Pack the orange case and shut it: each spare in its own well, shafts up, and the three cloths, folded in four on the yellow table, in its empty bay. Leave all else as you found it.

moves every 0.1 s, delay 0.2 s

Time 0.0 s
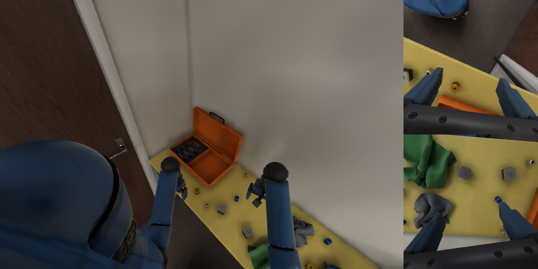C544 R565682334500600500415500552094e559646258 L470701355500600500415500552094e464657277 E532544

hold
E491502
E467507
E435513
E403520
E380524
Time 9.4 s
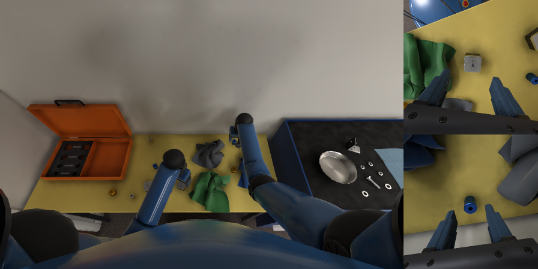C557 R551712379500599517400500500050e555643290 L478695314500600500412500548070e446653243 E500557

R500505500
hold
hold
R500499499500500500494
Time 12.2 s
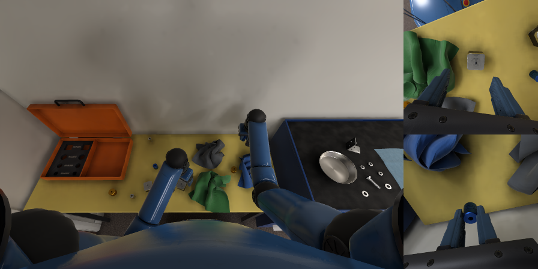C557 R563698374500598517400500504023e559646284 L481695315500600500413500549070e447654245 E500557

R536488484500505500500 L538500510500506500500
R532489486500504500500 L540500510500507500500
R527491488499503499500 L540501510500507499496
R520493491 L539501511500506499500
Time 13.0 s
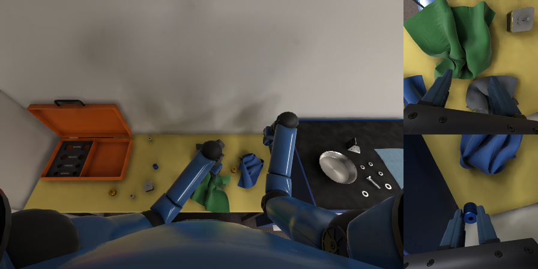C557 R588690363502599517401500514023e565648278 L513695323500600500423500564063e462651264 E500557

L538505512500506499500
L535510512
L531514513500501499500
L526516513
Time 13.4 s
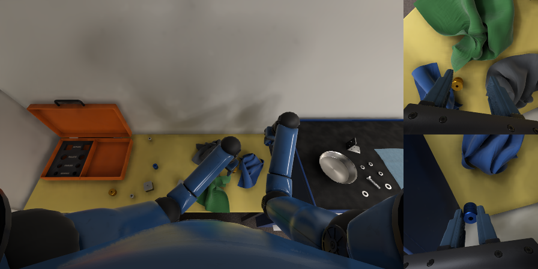C557 R589689362503599517401500514023e565648278 L531697329500600500430500571060e474646273 E500557

L521515511
L516511508
L511507506
L505504503
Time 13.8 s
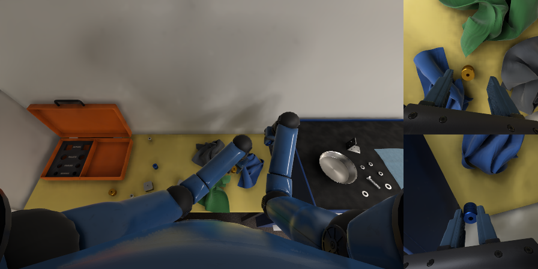C557 R589689362503599517401500514023e565648278 L543704334500600499431501572060e484640280 E500557

hold
hold
hold
hold
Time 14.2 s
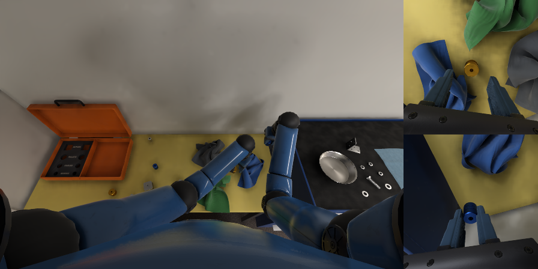C557 R589690362503599517401500514023e565648278 L546706336500600499430501572060e487637283 E500557

L500505500500500500497
L500511500501500500494
L499515500
L499517500500500501500
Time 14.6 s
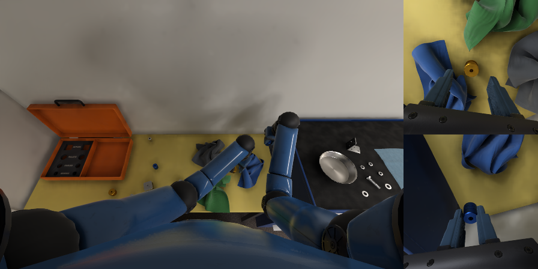C557 R589689362503599517401500514023e565648278 L546706336501600500430501572060e487637283 E500557

L500517500
L501515500
L500513500
L499510500
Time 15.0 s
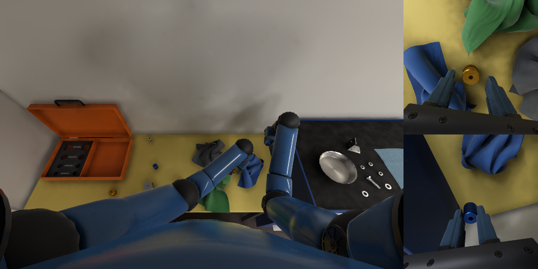C557 R589689362503599517401500514023e565648278 L546714336499600500430500572054e489636284 E500557

L500505500
L500501500501500499497
L500500500500500500497
L500500499500500500500
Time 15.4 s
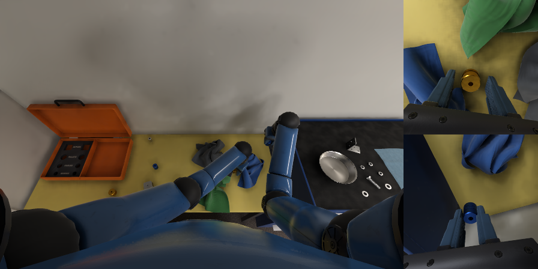C557 R589690362503599517401500514023e565648278 L546719336499600500430500572054e490635285 E500557

hold
L500500500500500500494
L500499500500500500494
L499499500500500500494
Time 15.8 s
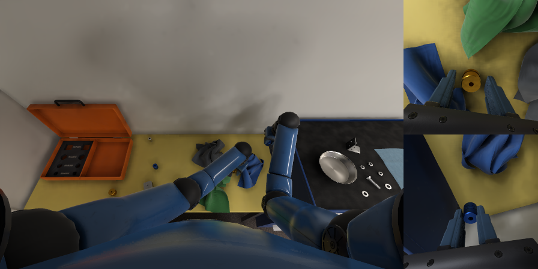C557 R589689362503599517401500514023e565648278 L546719336500600500430500572051e489635284 E500557

L499500500500500500494
L500500500500500500494
L500500500500500500494
L500500499500500500494
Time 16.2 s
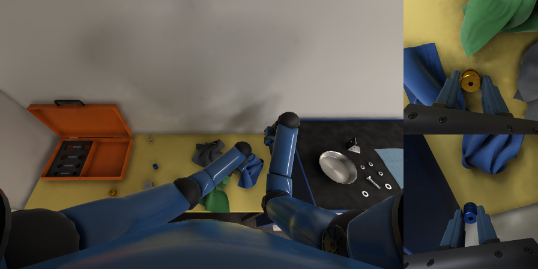C557 R589689362503599517401500514023e565648278 L546719336500600500430500572039e489635285 E500557

L500499499500500500494
hold
hold
L500500500500500500494
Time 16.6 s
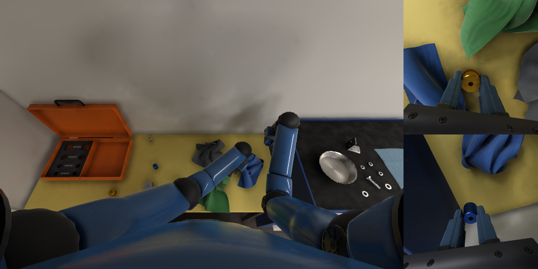C557 R589689362503599517401500514023e565648278 L546719336500600500430500572031e489635284 E500557

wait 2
L500492500
L500483500
L500475500
L499469500
L494467500500499500500
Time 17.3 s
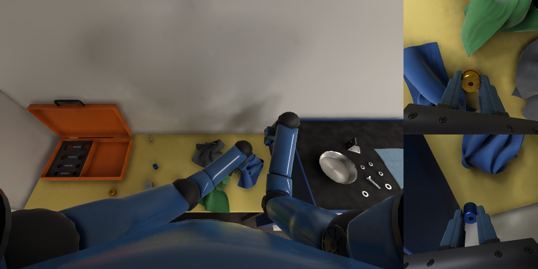C557 R589690362503599517401500514023e565648277 L546715336500600500430500572031e488636283 E500557

L487470500499497500500
L476479499499493500500
R498499500 L466488499500490500500
R492499498500499500500 L460493499500488501500
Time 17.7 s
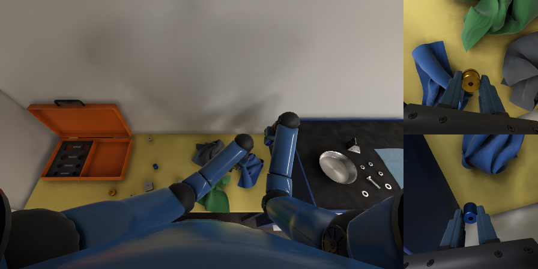C557 R589690362503599517401500514023e565648278 L543702336500600500429500570031e484639281 E500557

R484499495500497500500 L457494499500488501500
R475499493500494500500 L457495498500489500500
R468500492500492500500 L457495498500489500500
R462500491500492500500 L457495498500488501500
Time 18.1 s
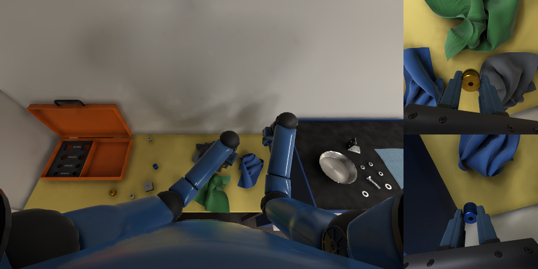C557 R585689361502599517401500512023e564649276 L526698335500600500418500557031e473646275 E500557

R459500490500491501500 L457495498499488501500
R462500490500491501500 L458495499499488500500
R468500492500493500500 L458495499500488500500
R476499494500495500500 L458495498500489501500
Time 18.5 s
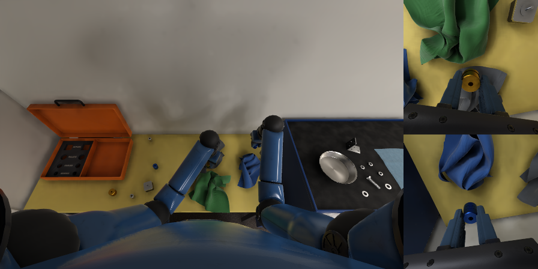C557 R569689358500599517400500500023e559651271 L507695334500600500409500542031e463650269 E500557

R484500495500496501500 L459495499500489501500
R492500498 L464496499500490501500
L470497499500492500500
R500499500 L478497500500494500500
